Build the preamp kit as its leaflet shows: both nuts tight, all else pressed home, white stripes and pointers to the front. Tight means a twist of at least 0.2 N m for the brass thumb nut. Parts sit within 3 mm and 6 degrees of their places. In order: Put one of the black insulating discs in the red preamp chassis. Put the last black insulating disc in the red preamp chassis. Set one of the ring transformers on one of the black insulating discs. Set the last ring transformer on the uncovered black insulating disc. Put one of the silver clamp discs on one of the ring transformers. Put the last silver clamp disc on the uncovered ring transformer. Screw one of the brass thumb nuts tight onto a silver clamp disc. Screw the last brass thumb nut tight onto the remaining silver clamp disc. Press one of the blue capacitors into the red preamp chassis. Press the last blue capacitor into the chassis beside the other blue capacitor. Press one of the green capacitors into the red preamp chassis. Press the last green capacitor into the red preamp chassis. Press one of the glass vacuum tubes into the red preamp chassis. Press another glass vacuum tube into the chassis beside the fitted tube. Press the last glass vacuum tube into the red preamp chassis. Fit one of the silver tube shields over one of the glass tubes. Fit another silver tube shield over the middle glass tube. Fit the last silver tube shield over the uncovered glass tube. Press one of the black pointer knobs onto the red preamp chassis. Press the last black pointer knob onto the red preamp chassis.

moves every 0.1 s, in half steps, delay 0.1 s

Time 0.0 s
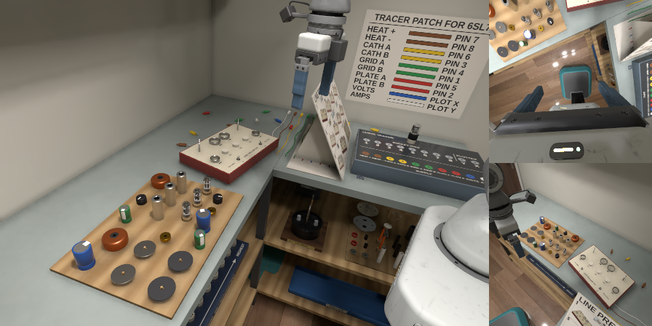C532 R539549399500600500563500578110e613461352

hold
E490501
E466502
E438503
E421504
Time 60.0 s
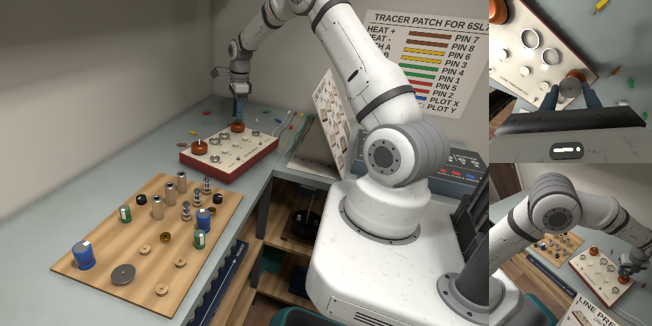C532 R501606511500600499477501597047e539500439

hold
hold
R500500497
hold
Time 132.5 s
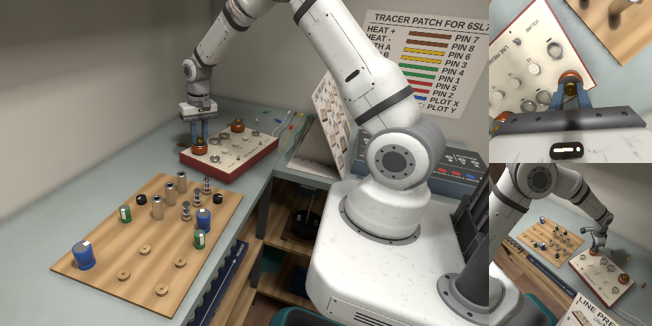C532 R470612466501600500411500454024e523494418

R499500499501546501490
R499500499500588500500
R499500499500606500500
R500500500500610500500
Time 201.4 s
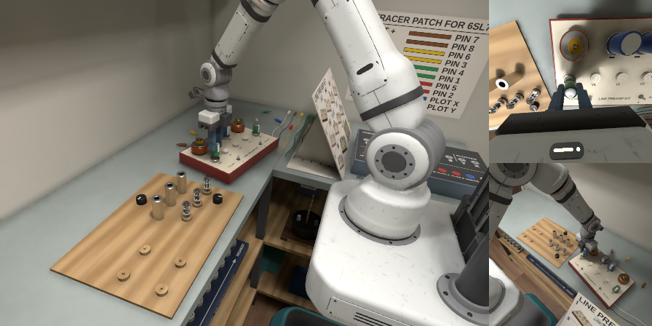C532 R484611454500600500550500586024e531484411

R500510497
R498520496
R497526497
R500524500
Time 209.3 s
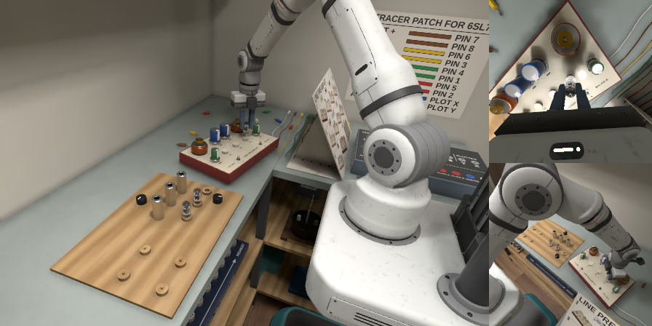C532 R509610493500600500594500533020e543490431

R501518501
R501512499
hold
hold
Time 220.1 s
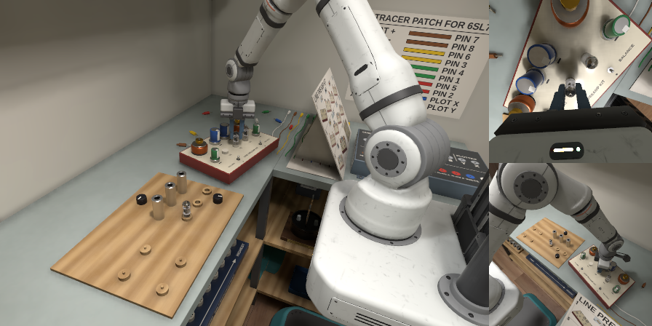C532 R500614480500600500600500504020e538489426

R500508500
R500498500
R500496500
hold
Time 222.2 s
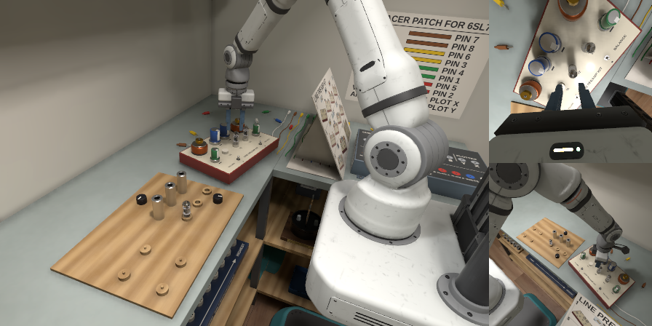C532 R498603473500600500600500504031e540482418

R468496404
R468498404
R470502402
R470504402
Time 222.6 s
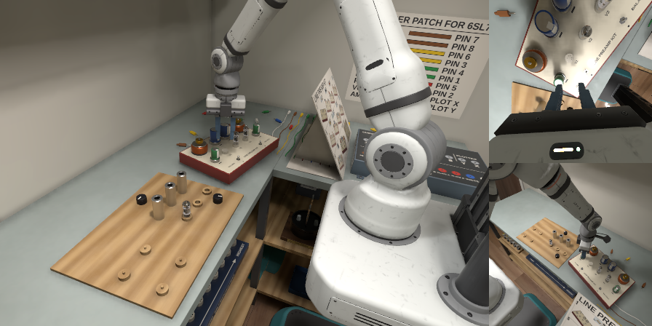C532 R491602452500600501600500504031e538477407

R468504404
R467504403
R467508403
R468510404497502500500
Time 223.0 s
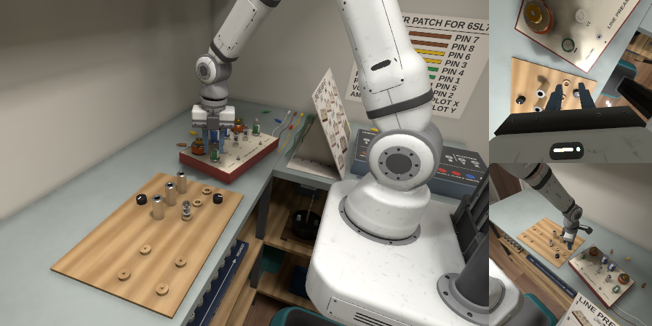C532 R484603431500600501600500504031e535475397

R467510405
R468512404
R470518405500500500500
R471522412
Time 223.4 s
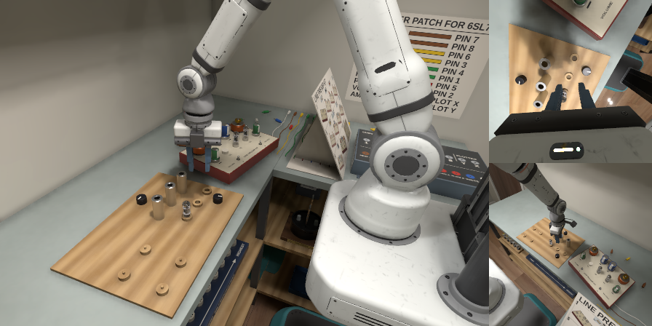C532 R476605410500600500600500503031e531475388

R478522435
R487522458
R492514482
hold
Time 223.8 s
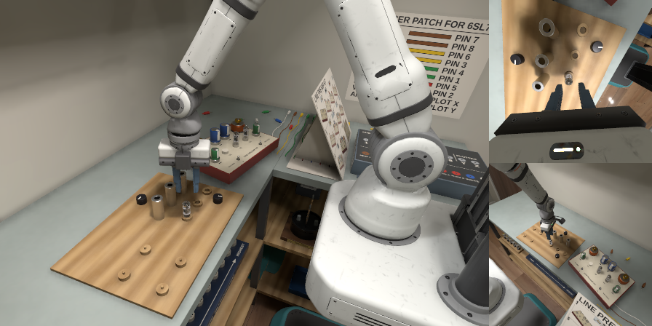C532 R471610395500600500600500503031e525477382

hold
hold
R500518500
R499536501
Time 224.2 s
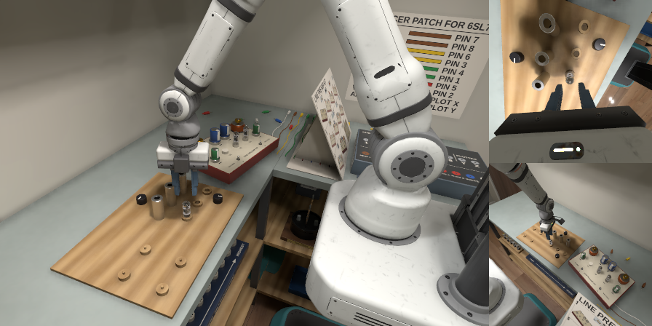C532 R471611395500600500600500503031e525477381

R499548501
R499548501
R500540500
R500526500
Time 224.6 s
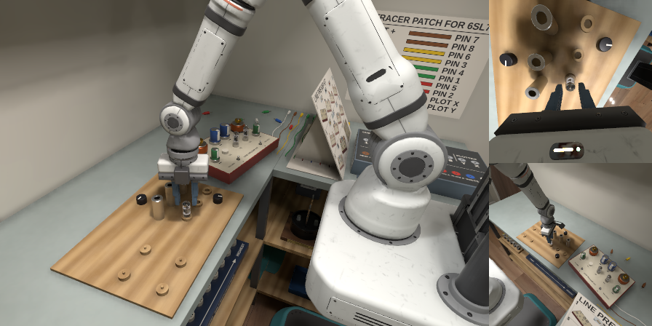C532 R471620395500600500600500503031e518482383

R501512499
hold
R500500500
R500500500500500500482
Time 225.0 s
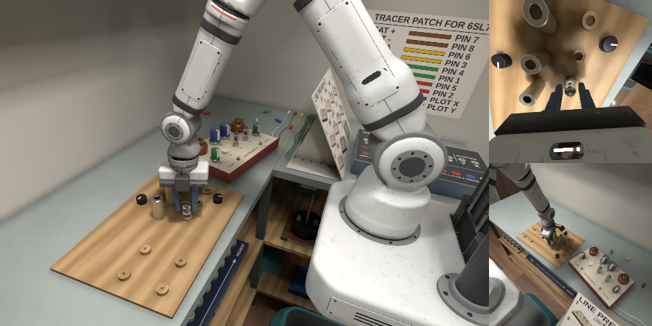C532 R471624395500600500600500503031e516484384

hold
hold
hold
hold
hold
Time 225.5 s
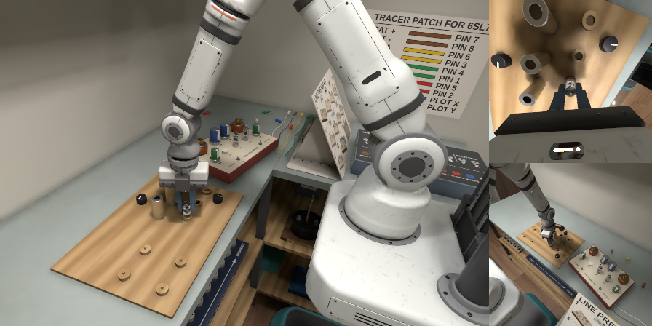C532 R471624395500600500600500503020e515484384

hold
R500500500500500500490
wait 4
R502482504
R502466513
R510456536500498500500
R519454563500496500500
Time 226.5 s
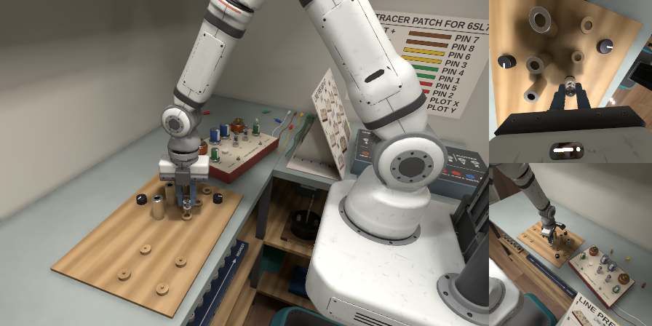C532 R471619397500600500600500504020e518482384

R524454581500494500500
R524458589500492500500
R525462592500492500500
R528464595501492499500
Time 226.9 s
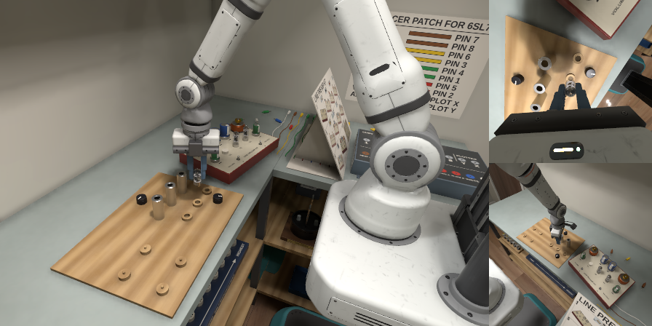C532 R476610415500600499600500509020e527478390

R529468596501492499500
R526472596501492499500
R526478596501492501500
R528482598501492501500
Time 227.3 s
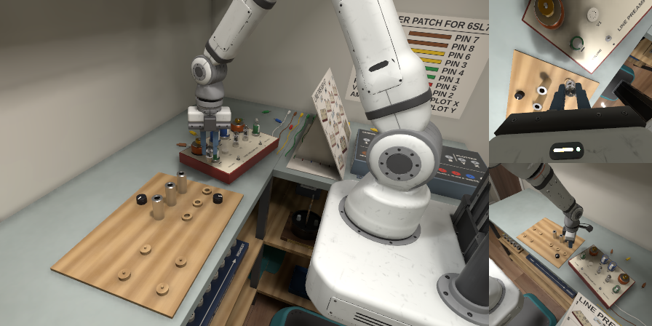C532 R482603435500600499599500515020e534476398

R528488601501492499500
R528496601501492499500
R526514594500492500500
R523528582500494500500
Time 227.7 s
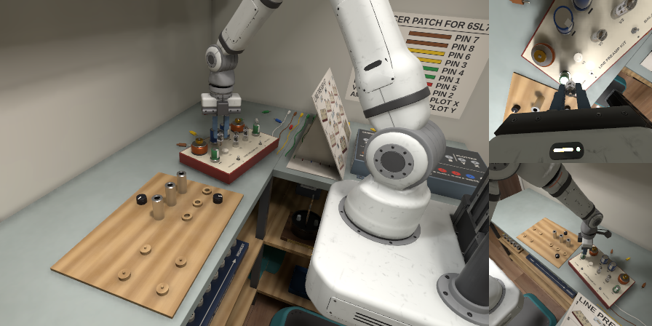C532 R489601457500600500598500521020e537478408

R516538554
R508538526503498500500
R502524507
hold
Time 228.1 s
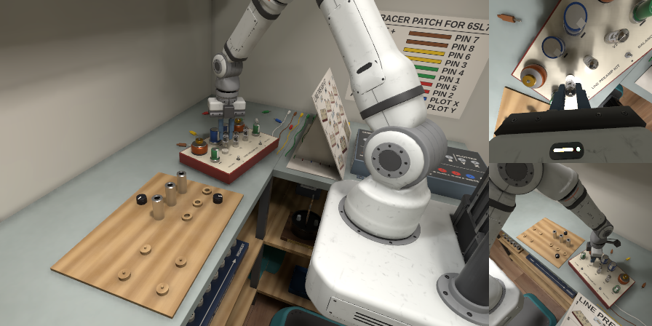C532 R492609467500600500597500523020e535484417

hold
R501500499
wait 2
R501508499
R500518497
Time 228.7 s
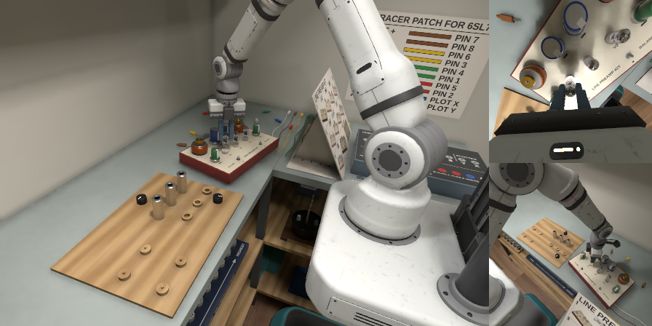C532 R492609467500600500597500523020e535485418

R500520497
R500514500
R500506500
R500502500
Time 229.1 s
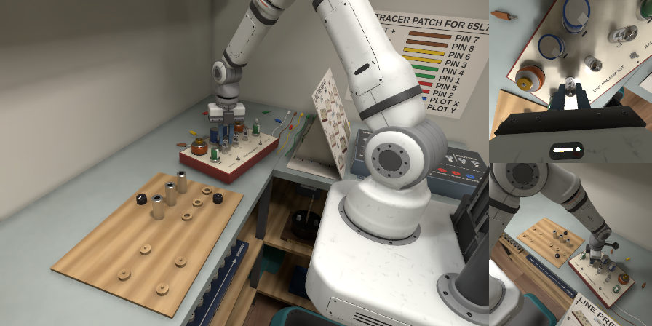C532 R492613467500600500597500523020e534486419

hold
hold
R500508500
R500514500
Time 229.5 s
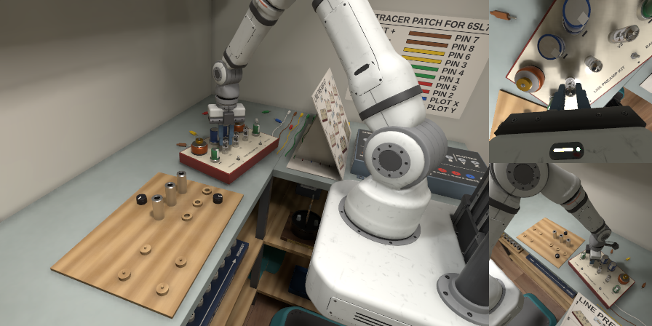C532 R492613467500600500597500523020e534486419

R500516500
R501520499
R501522499
hold
hold
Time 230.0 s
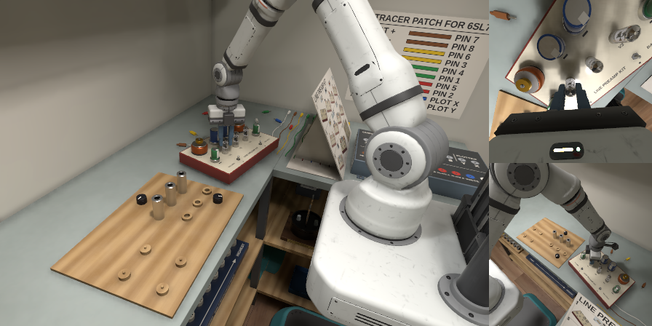C532 R492614467499600501597500523020e533487420

R501508499
R501498499
R501496499
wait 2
R501496499499500499511
hold
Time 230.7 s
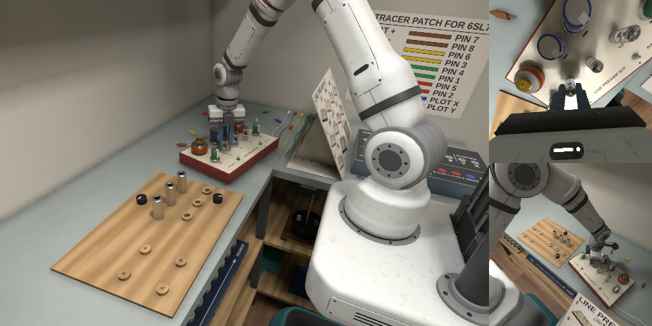C532 R492614467500600500597500523020e534487419

hold
hold
hold
hold
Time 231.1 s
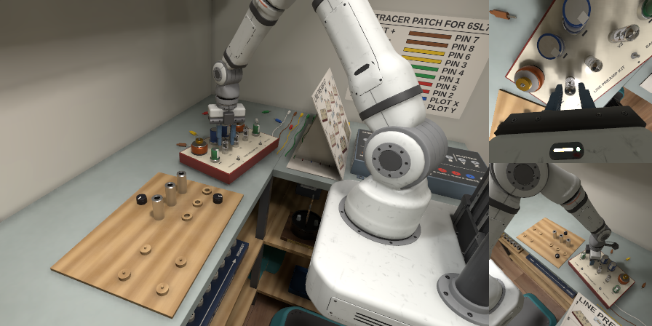C532 R492613467500600500597500523031e534487419

hold
hold
R500480500
R500462500500500500506
R497452494
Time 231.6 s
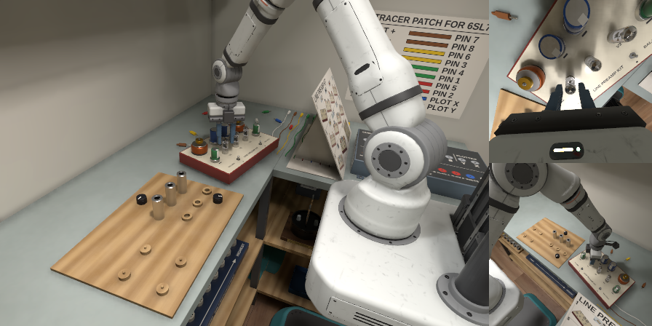C532 R492611467500600500597500523031e534486419

R489454485
R471464458
R455478427
R443492411
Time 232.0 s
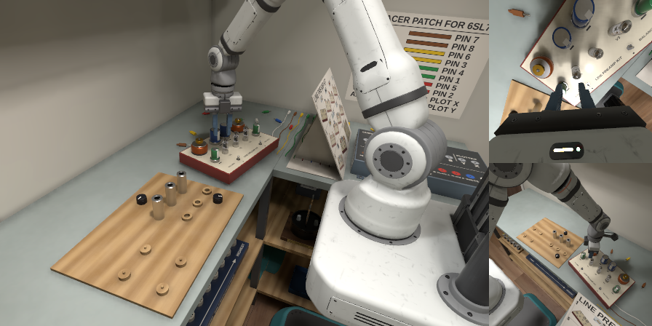C532 R487602460500600500597500523031e536481413

R440500408
R440506408500498500500
R441510407
R440518408
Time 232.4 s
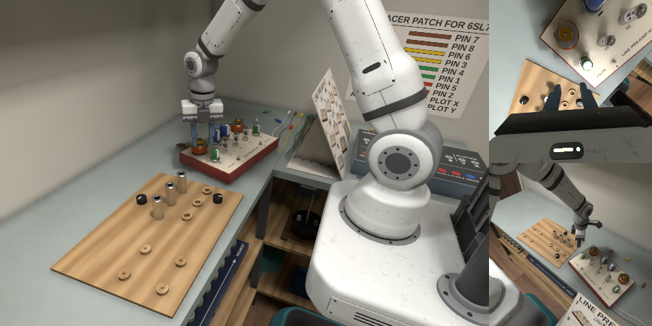C532 R474602440501600500597499524037e531480403

R445524415
R458530436
R474530460
R488518481
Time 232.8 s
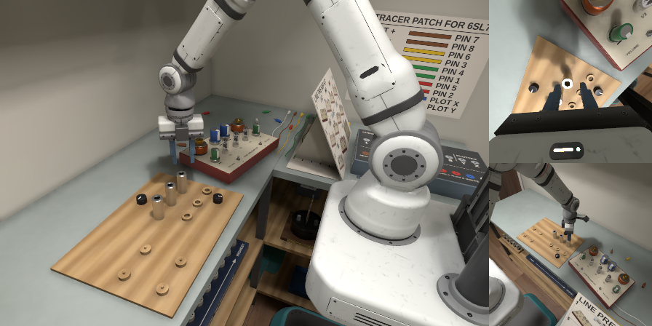C532 R464608424501600500597499524037e523482396

R497506494
hold
hold
R500514503
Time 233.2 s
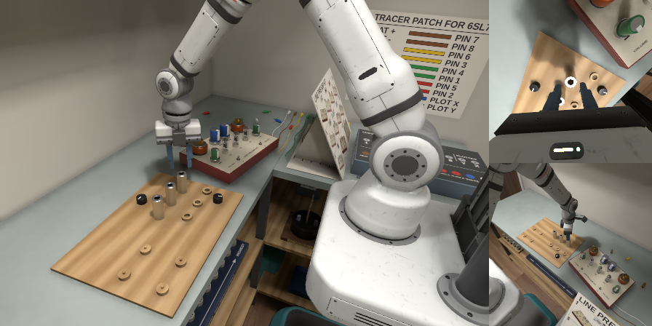C532 R463610423500600500597500524037e521484395

R500532503
R501542501
R501544501
R501534501
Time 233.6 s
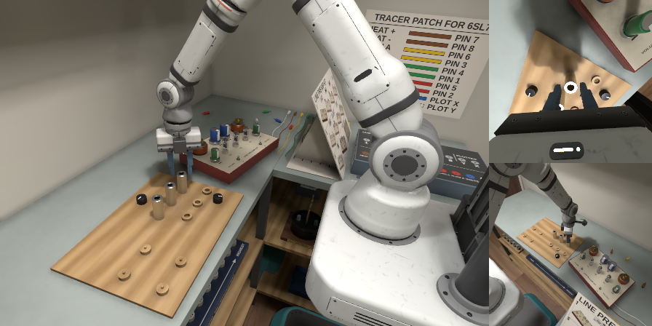C532 R463617423500600500597500524037e518486397

R500522500
R500510500
hold
hold
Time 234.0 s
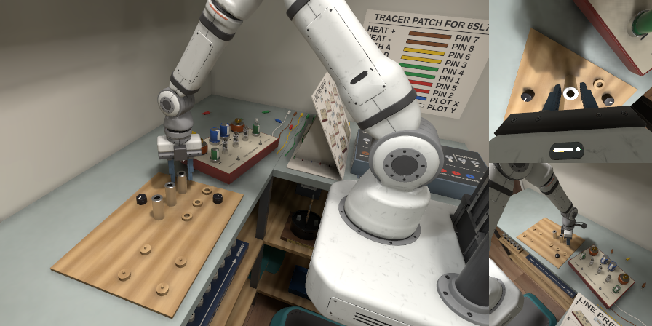C532 R463621423500600500597500524037e515489398

R500500500500500500482
hold
hold
hold
hold
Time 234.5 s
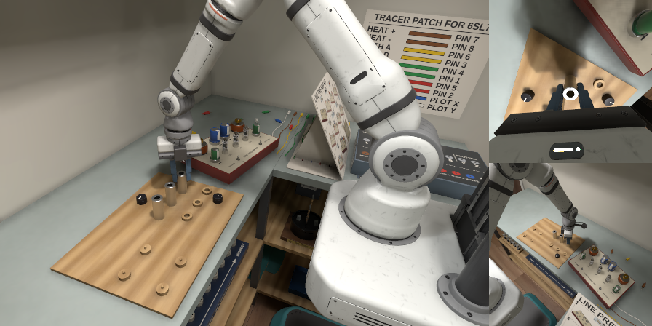C532 R463621423500600500597500524027e515489398

hold
R501476501
R504450504500500500490
R514428518
R523420534
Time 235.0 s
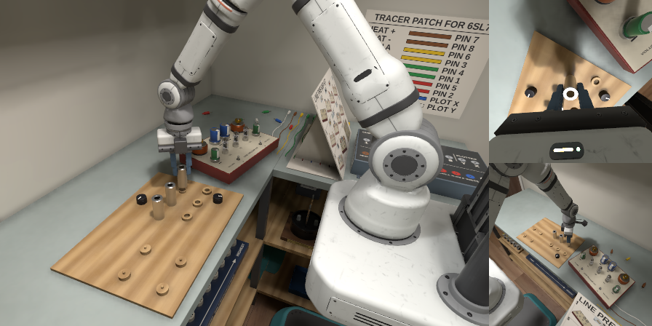C532 R464614424500600500597500524026e518486397

R534426552
R542436564
R548450573
R551458578500498500500
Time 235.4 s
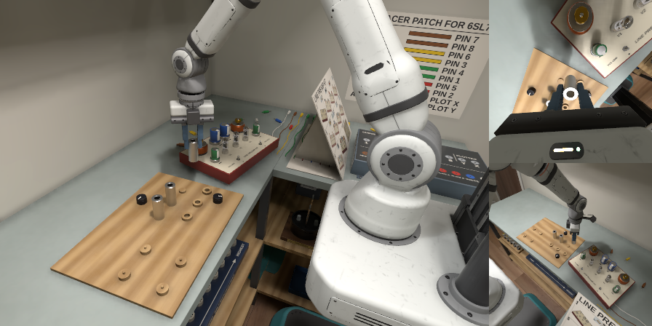C532 R471598436500600500597500524026e529479398

R554468581
R554474584
R554480584
R554482584
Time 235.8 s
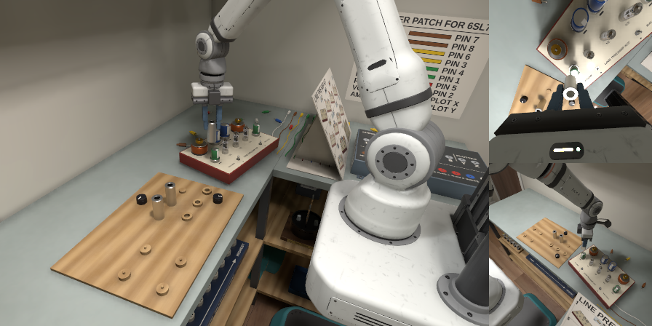C532 R483592454500600500597501525026e537476404

R557488583
R555492585
R555496585
R555500585
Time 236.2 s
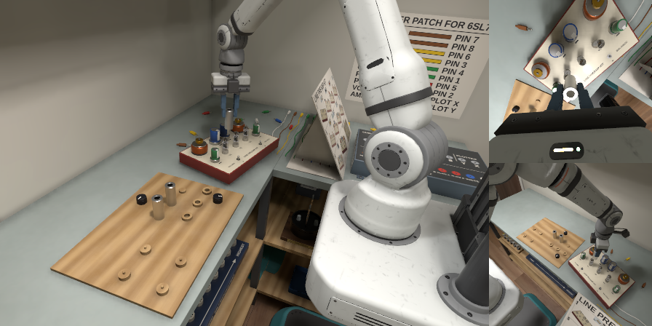C532 R495589472500600500597500525026e543477411

R554506584
R551512578
R538516559
R526520537
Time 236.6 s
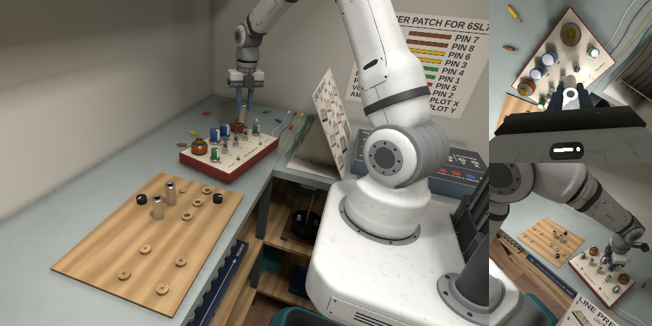C532 R507591489500600499597500525026e546481421

R511512518
R503504506
hold
hold
R500516500
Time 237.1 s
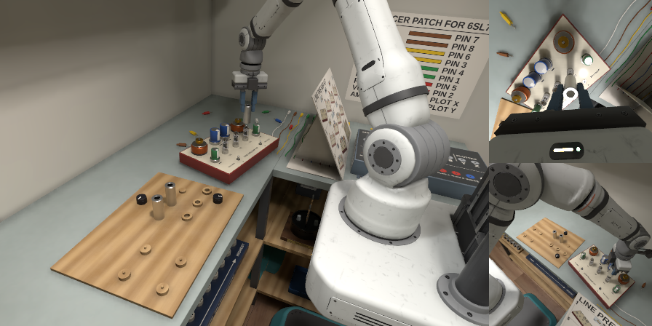C532 R509593493500600500597500525026e547484425

R500534500
R500546500
R500546500
R501544499
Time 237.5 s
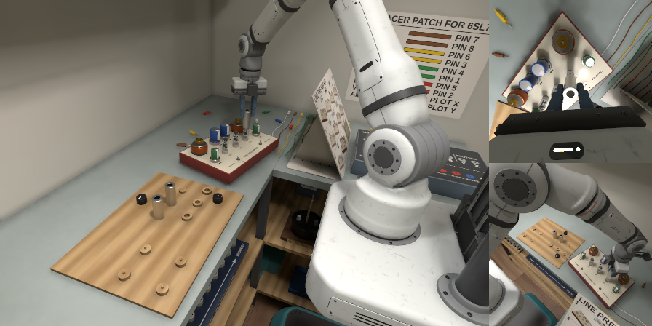C532 R509600493500600500597500525026e546486427

R501542499
R500532500
R500520500
R500508500
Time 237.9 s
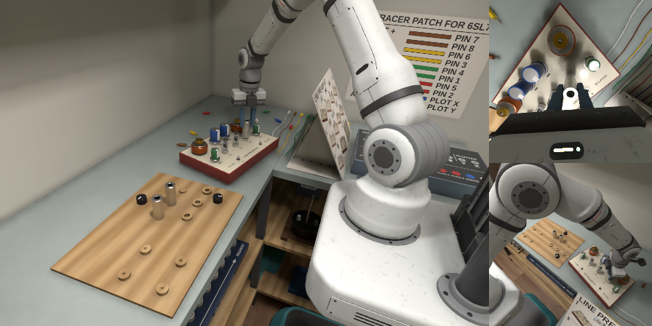C532 R509608493500600500597500525026e544490431

R500506500
hold
hold
R500500500
R500494500
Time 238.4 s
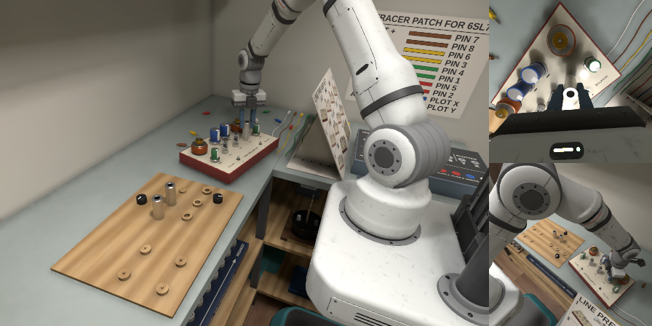C532 R509609493500600500597500525026e544490431

R500492500
hold
hold
hold
hold
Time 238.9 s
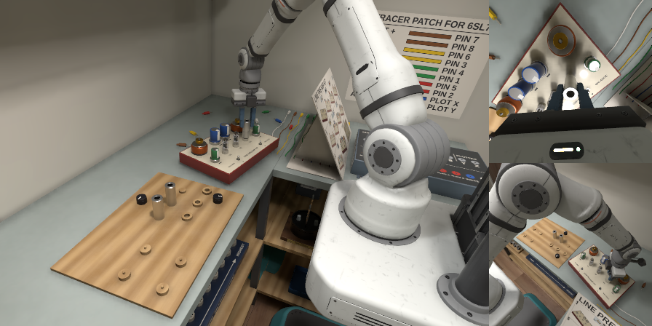C532 R509608493500600500597500525026e544490430

R499500501
R499504501
R499508499
R500508500
R500506500
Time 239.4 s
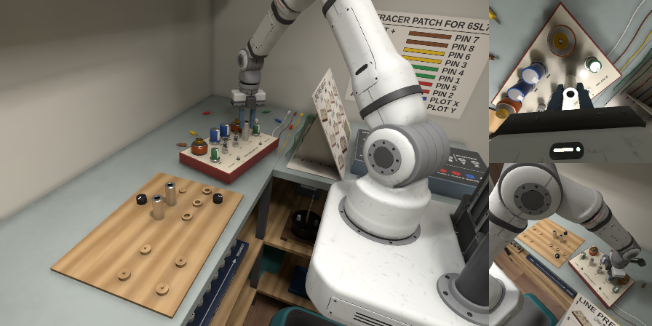C532 R509609493500600500597500525026e543490431

hold
hold
hold
R500510500
R500518500
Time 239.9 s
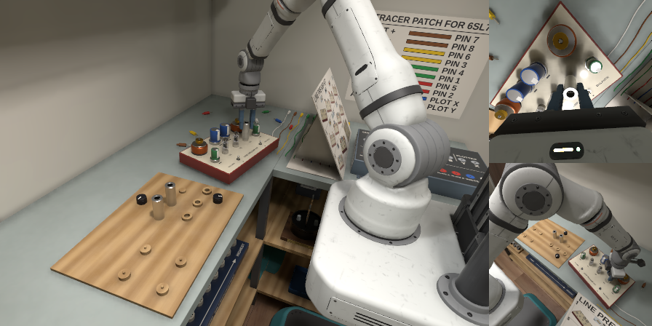C532 R509610493500600500597500525026e543491431

R501520499
R501522499
R500524500
hold
